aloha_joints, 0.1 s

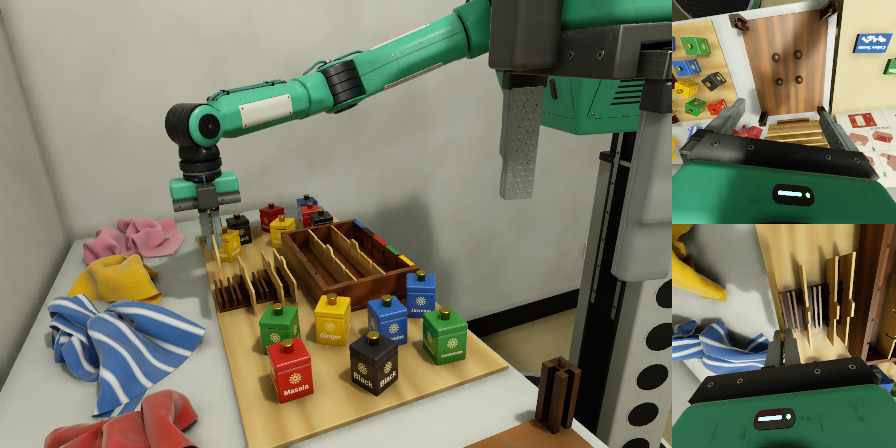R joints 71 4 -78 54 68 -87 -57, 712 11 890, 0 0 -100, -96 -27 0, 3. L joints -48 81 61 120 91 -104 23, 384 528 1100, 0 0 -100, 0 100 0, 110. Torso joints 696. Base. Camera 527 753 1187, -5 -93 -35, -100 7 -6
[-0.829, 1.414, 1.065, 2.100, 1.593, -1.820, 0.402, 1.00, 1.237, 0.063, -1.367, 0.935, 1.193, -1.510, -0.996, 0.03, 0.696, 0.000, 0.000, 0.000]

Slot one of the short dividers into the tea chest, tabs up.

[-0.829, 1.414, 1.066, 2.101, 1.594, -1.822, 0.403, 1.00, 1.226, 0.123, -1.370, 1.095, 1.200, -1.541, -0.738, 0.00, 0.696, 0.000, 0.000, 0.000]
